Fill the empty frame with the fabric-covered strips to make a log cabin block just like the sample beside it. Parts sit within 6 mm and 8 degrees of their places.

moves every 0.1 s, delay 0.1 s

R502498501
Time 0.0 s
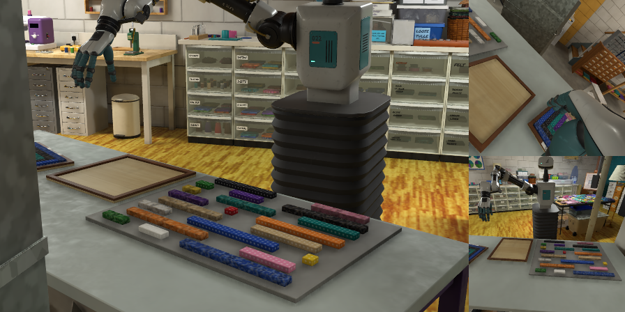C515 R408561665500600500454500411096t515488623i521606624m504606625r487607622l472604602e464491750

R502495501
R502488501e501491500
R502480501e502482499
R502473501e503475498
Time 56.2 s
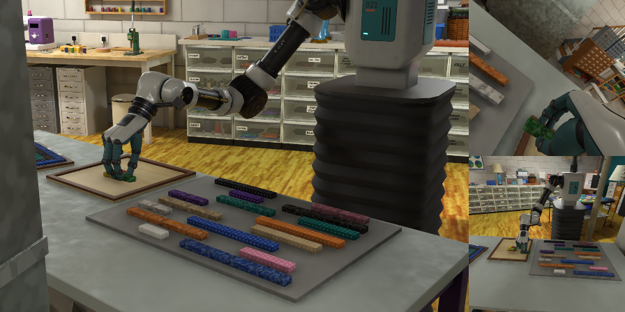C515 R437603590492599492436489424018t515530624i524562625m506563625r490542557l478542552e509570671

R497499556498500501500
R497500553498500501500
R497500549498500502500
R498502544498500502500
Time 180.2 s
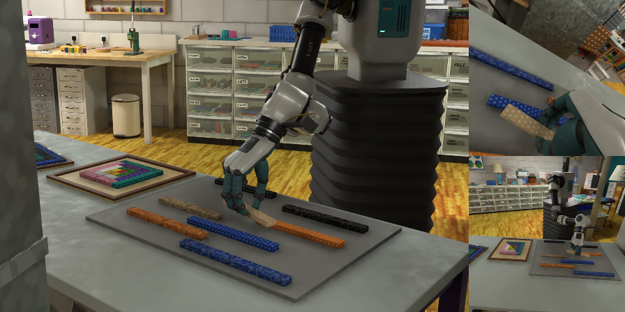C515 R505603533504600499412503452018t515529624i523562625m506563625r490542558l479541552e533573624

R462498531501519498500
R462498531501519497500
R462498531501519497500
R462497531502520498500
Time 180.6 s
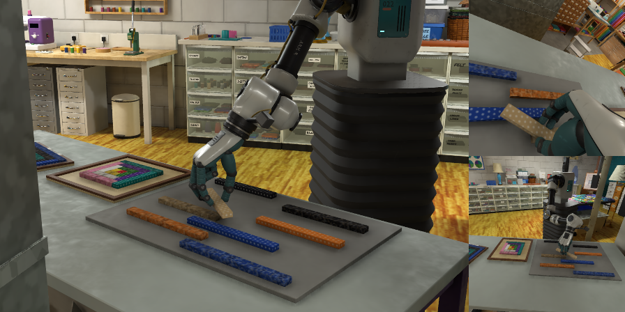C515 R488603545508600499403507478018t515529624i523562625m506563625r490542557l478541552e519569631

R463498531502520498500
R462499531501519498500t500507498m500498500
R463499530501518497500
R466499528501517498500
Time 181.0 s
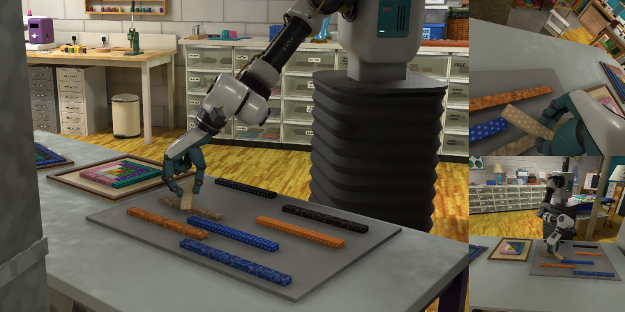C515 R472603558511599498401511506018t514529624i523562625m506563625r490542557l478541552e506562638

R472499524501515498500
R480500518501511499500
R487500511500507499500
R494500506
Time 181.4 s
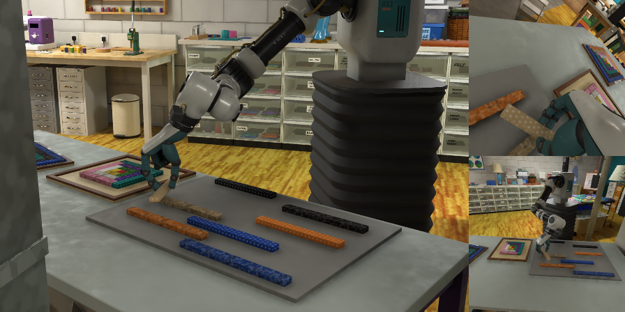C515 R461604566513599497404513525018t514529624i524562625m506563625r490542557l478541552e499556642

R499499502500501500500
hold
hold
B500500499
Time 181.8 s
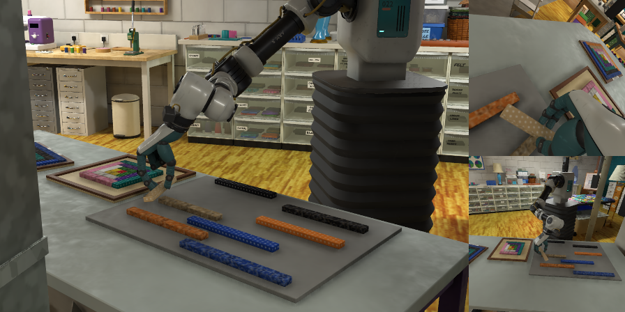C515 R460604567513599496405514527018t514529624i524562625m506563625r490542557l478541552e499556642

R501498501 B500497492
B501493478
B501488461
B501484447
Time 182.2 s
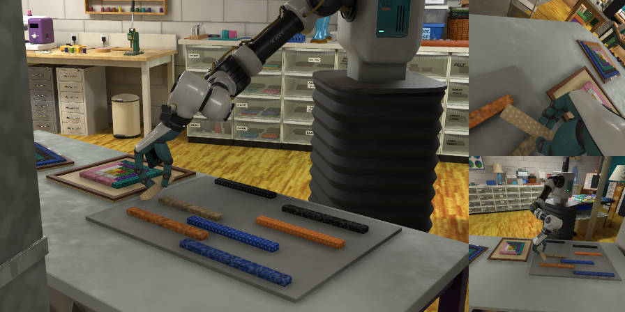C515 R457604571513599496405513529018t514529624i524562625m506563625r490542557l478541552e497556644

B500481437
B500479429
B500478428
B501479430
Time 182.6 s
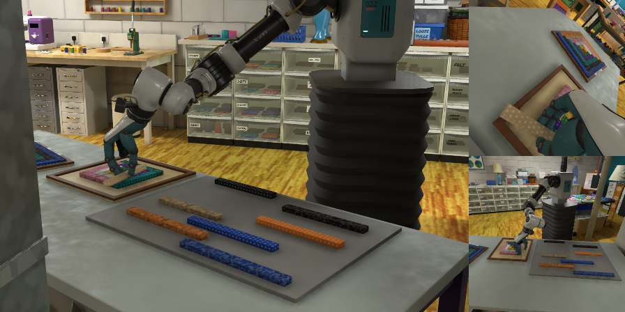C515 R430605602512599494413514548018t514529624i524562625m506563625r490542557l478541552e483556669

B501481436
B501484447
B500488461
B500493476
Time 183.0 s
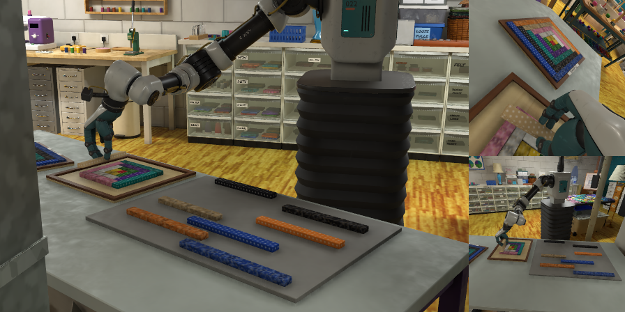C515 R412604632511599491423514562018t514529624i524562625m506563625r490542557l478541552e477556687

hold
Rt502506499m500496499
hold
hold
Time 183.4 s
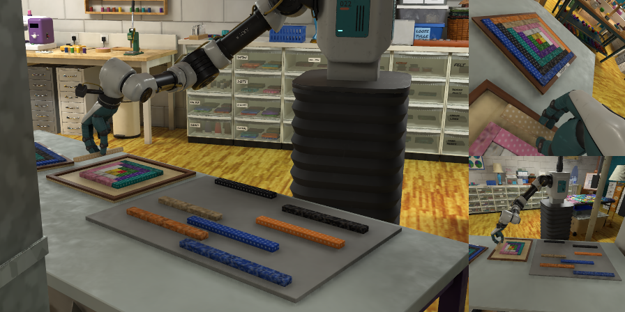C515 R411604637510599491424514564018t515529624i523562625m506562625r490542557l478541552e477556689

hold
hold
hold
hold
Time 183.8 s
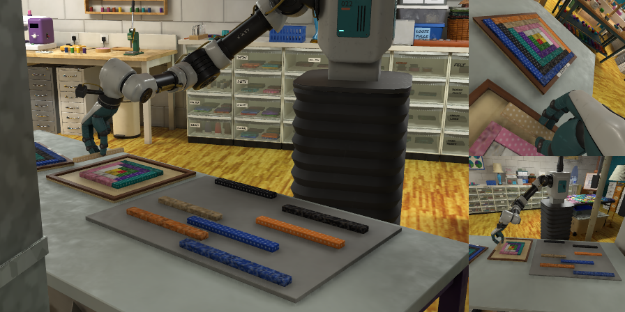C515 R410604637510599491424514564018t515529624i523562625m506562625r490542557l478541552e477556689

R500503498501499500500
R499508497501499499500
R499512498498499496500
R499512500495500494500
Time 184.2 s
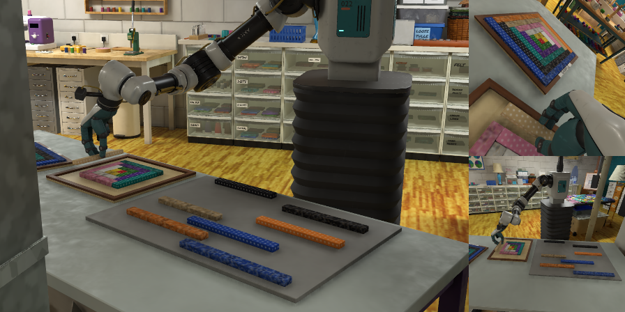C515 R410607636512599492424514563018t515529624i523562625m506562625r490542557l478541552e478558686

R501508500495500495500
R504504499496500496500
R505501498t500507498m500498499
R504500498
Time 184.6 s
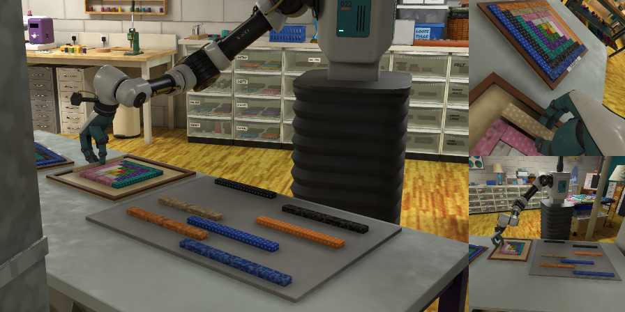C515 R410611636519597486425524562018t515529624i523562625m506562625r490542557l478541552e477557687

hold
R501499500
hold
hold
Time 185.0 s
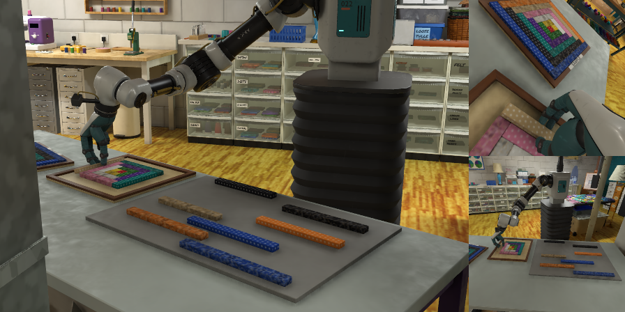C515 R411611635519597486425524562018t515529624i523562625m506562625r490542557l478541552e477557687

hold
Rt500503499i500498499m500499499
Rt501500500i500499500m500499500
Rt500498500i500502500m500502500
Rt500497500i500503500m500503500
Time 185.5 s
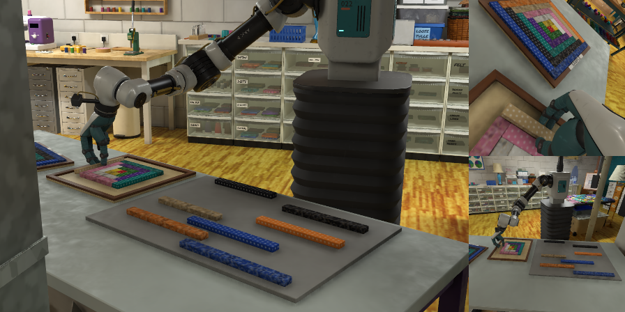C515 R411611635519597486425524562020t515528624i524562625m506563625r490542557l478541552e477557687

Ri500503500m500503500
Rt500499500i500504500m500503500r500499502l500499501
R501495500t500501500r500499504l500500503
R501489500l500499503
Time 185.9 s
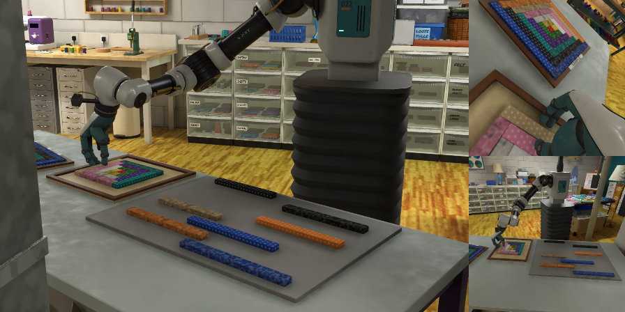C515 R411611635519597486425524562026t515526624i524566625m506566625r490541558l478541553e477557687

R504484498500498501500
R508484493500496501500r500500502l500500502
R513486486500492501500r500500502l500500502
R519488478500488502500r500500502
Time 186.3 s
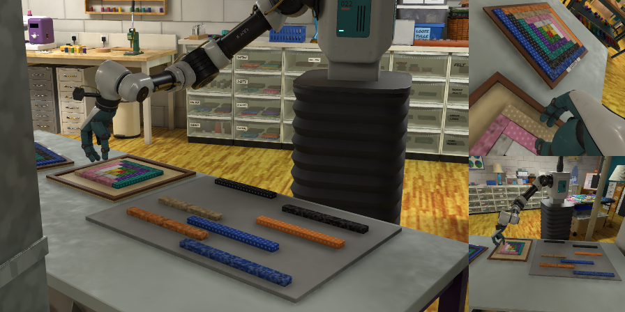C515 R412606634519597486423523559026t515527624i524568625m506567625r490541562l478540556e476556688

R524490472500485503500r500500502l500500502
R528493468499482503500t500499500r500500502
R529496466499481503500r500500502l501500501
R530498465499481504500
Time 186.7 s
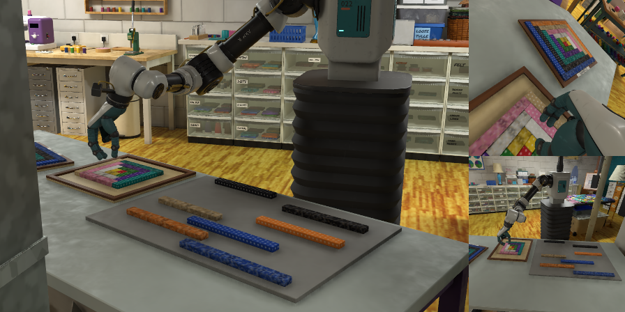C515 R422603622517598490410520539026t515526624i524568625m506567625r490541565l478540558e482562684

R530499465500481504500l501499501
R529498466500481503500
R530499466499481503500
R530498466499481504500
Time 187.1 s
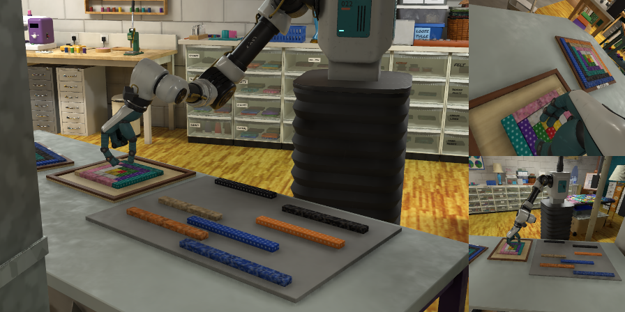C515 R434603608515599494402515513026t515526624i524568625m506567625r490541566l479539559e492571675

R530499466499481504500
R529498466499481503500
R529499466499481503500
R529499466499481504500
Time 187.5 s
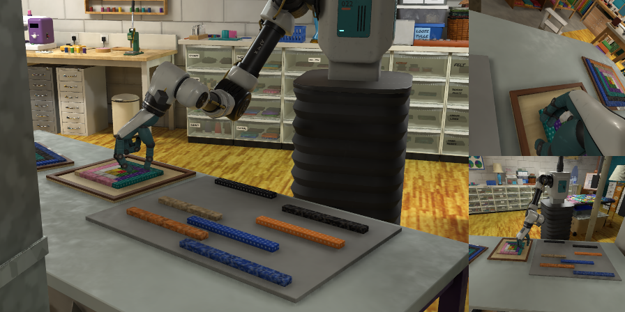C515 R446603593511599497402510486026t515526624i524568625m506567625r490541566l479539559e503577666

R530499466499481504500
R530498466499481503500
R530498467499481503500
R530499467499481504500
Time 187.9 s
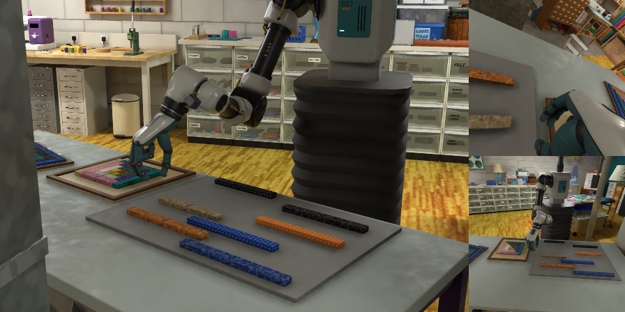C515 R456603581507600498408506462026t515526624i524568625m506567625r490541566l479539559e512579659

R530499467499481504500
R530500466500481504500
R528502469500482503500
R525505473499484502500
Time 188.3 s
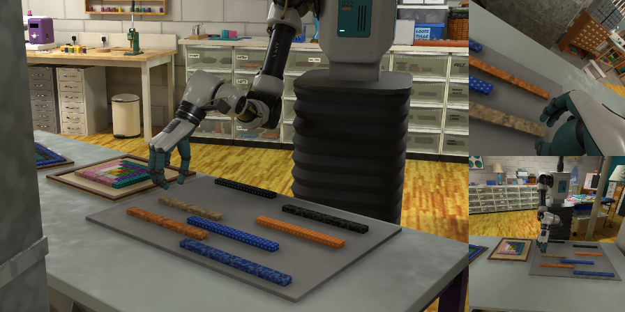C515 R470603565501600499424501436026t515526624i524568625m506567625r490541566l479539559e524578648

R519506479499488502500
R514506485499491502500
R509507492499495501500
R504510497
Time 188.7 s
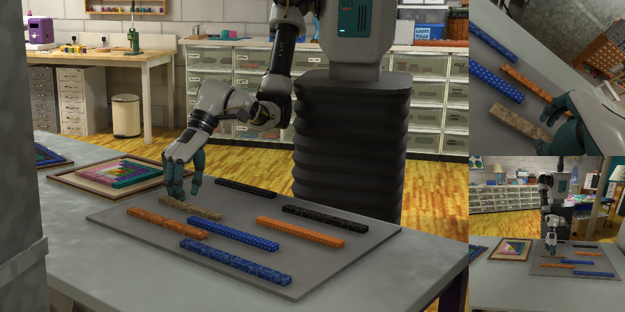C515 R477607556499600499435498424026t515526624i524568625m506567625r490541566l479539559e528578645

R502511500
R501509501500500500500
R501504501
R501501501
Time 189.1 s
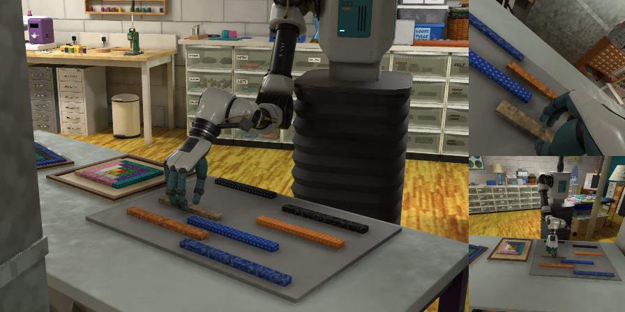C515 R477611556499600498436498423026t515526624i524568625m506567625r490541566l479539559e529578646

hold
hold
hold
Rt500504500i500495500m500495500
hold
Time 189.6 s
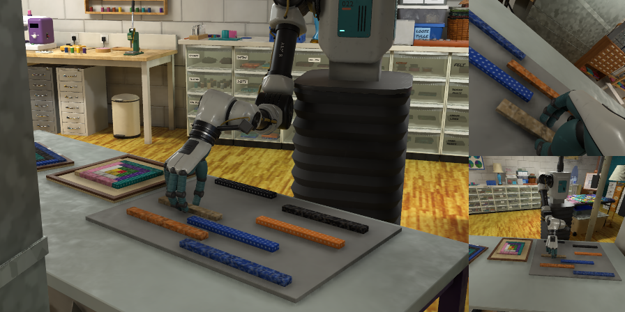C515 R477612556499600498436498423025t515527624i524567625m506566625r490541566l479539559e529578646

Ri500495500m500495500
Rt500499500i500495500
Rt501500500i500499500m500499500
Rt501506499i500498499m500498499r500500499l500500499
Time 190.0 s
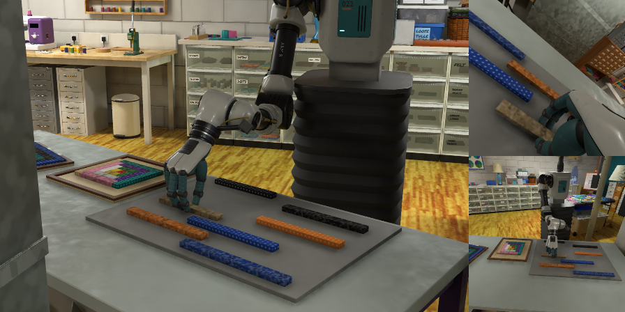C515 R477612556499600498436498423020t515527624i524562626m506562626r490541566l479539559e529578646

Rt501509498m500497499r500500497l500500497
Ri499497499
R501496500i499496499m500496498r500500497
R501492500r500500497l501501498
